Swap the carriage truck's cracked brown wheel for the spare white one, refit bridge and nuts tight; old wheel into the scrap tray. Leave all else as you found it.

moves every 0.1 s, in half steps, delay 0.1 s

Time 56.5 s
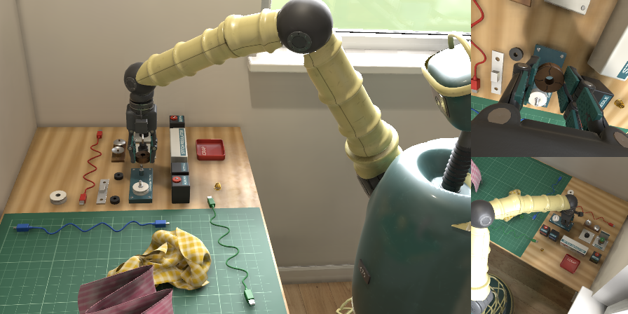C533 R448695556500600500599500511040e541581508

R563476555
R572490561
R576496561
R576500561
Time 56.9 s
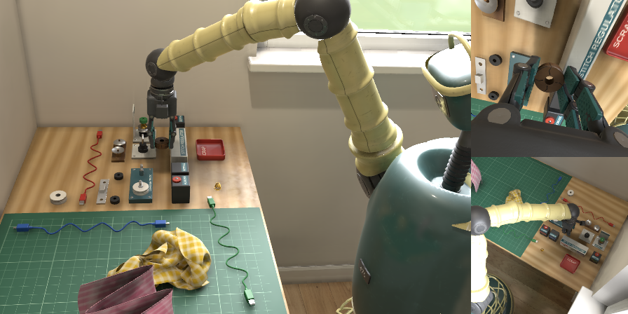C533 R462690568499600499599501511040e550574513

R573500563
R573500563
R573498563
R573500563502498498500
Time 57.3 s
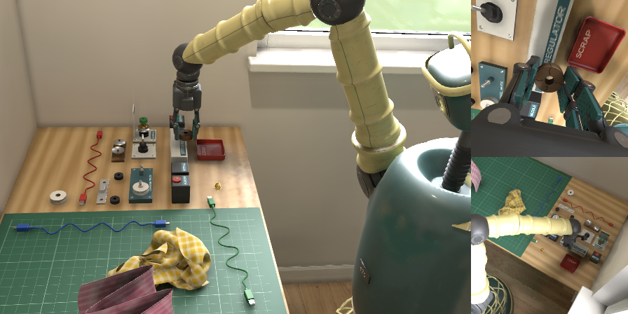C533 R478690582499600499599501511040e558569521

R570504560
R563518553
R551530542
R530534524
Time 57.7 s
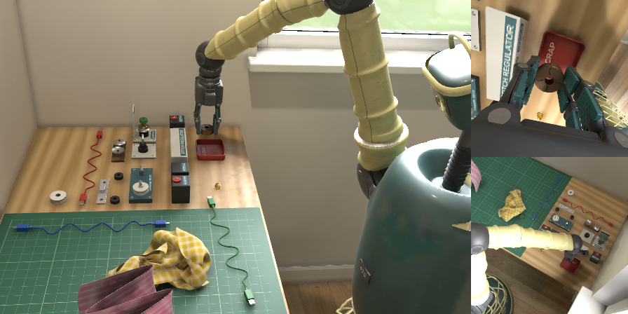C533 R492693594499600500599501512040e565566529

R512530510
R502516502
hold
hold
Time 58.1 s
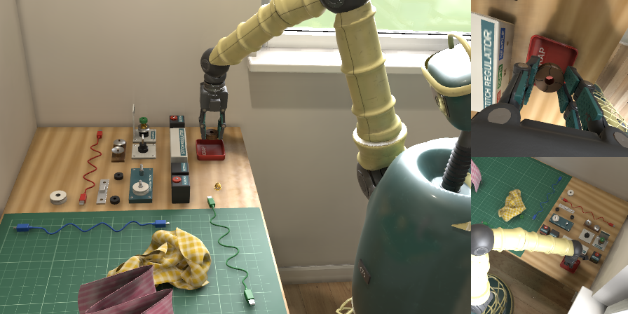C533 R495698597500600500599500512040e564566533

hold
R500500498
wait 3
R500512498500504500500
R500528500500508500500
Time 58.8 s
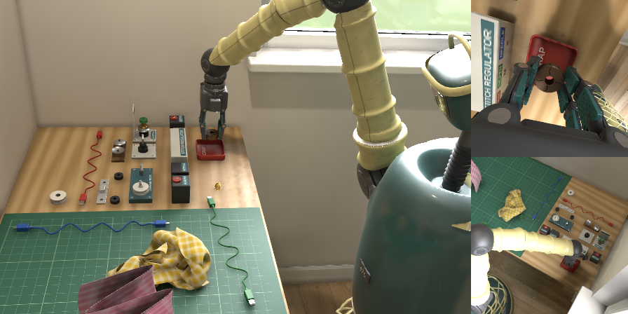C533 R495698597500600500599500512040e564566533

R500544500500508500500
R502552500500508500500
R502546500
R500536500
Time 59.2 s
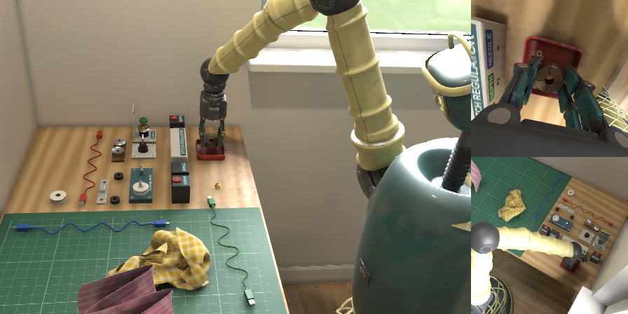C533 R495707597500600500600500506040e558569535

R500522500
R500510500500500500510
R500504498500500500509
hold
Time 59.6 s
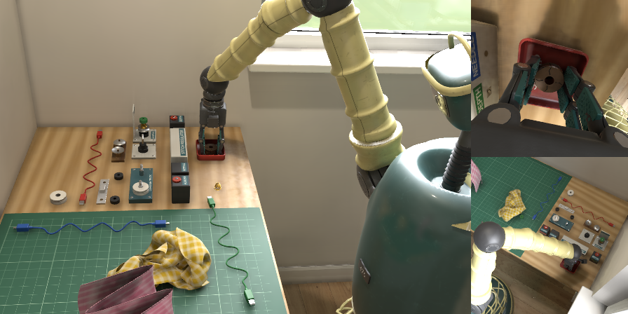C533 R495712597500600500600500505045e555570537

hold
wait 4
R502498500
hold
hold
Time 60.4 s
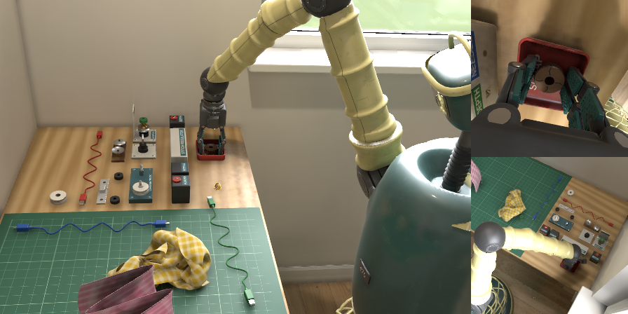C533 R495713597500600500600500506049e555570537

R500498500
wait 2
R500474500
R500448498
R500426498
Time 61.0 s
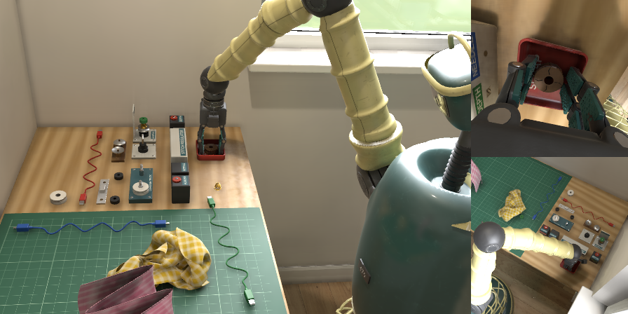C533 R495711597500600500600500505049e556570537

R493420495500498500500
R468426478
R443440458
R423466445
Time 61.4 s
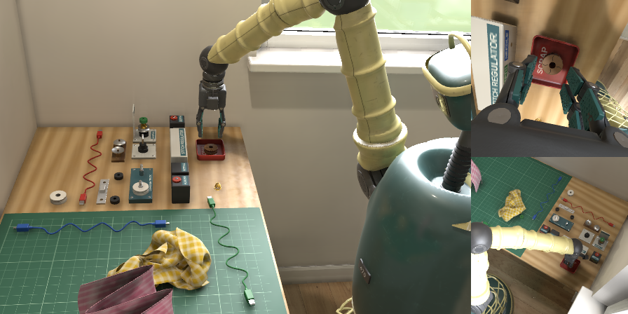C533 R492694595500600500600500506049e563566529

R414490439500498500500
R408500438
R408500436498498500503
R411500434
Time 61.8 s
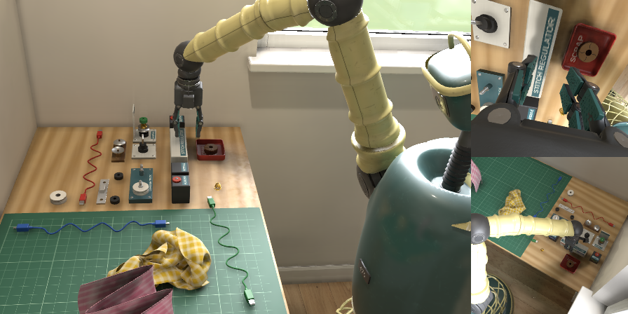C533 R474690582500600500600500507049e556570520

R410502436500498502500
R410502436
R410500436500498502503
R410500436
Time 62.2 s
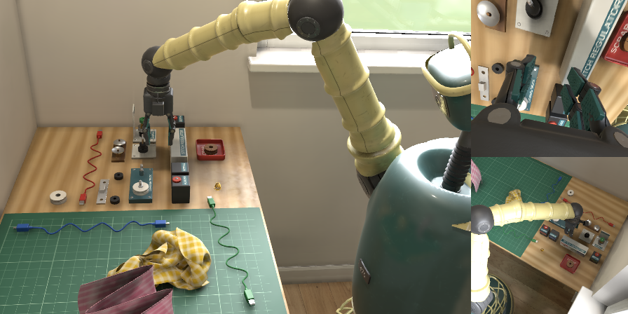C533 R455690568501600500600499509052e545577514

R410500436
R410502436
R410502436500498502503
R410500436
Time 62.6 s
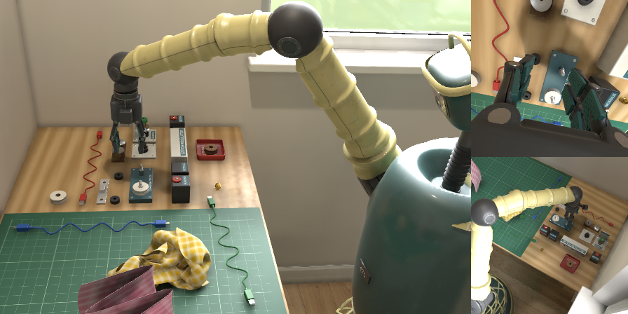C533 R435690554501600501600499509055e535585508

R410500436
R408500436498498502500
R408502436e447558488
R410506438
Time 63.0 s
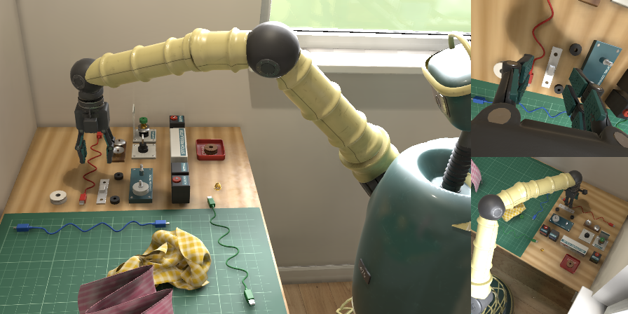C533 R416690540501600500599499511058e524596505

R416516439
R435538455
R459558472
R480554486
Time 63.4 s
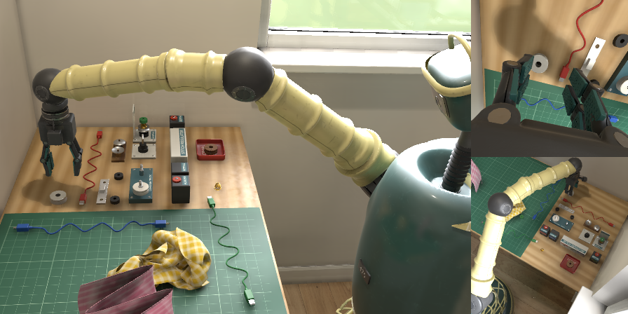C533 R398694527501600500599499511058e512610503

R494540497
R502520502
hold
R500498500
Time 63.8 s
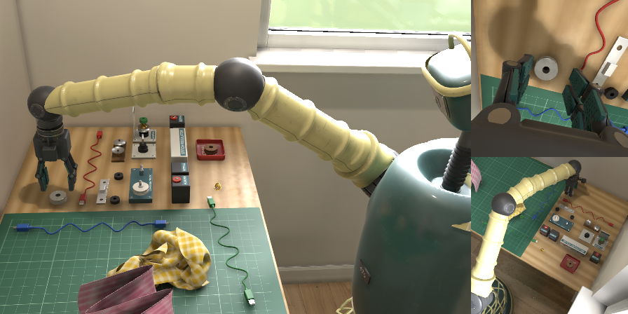C533 R396703526501600500599499511058e509614503

hold
R500502500
R496516497
R493532495500498500497
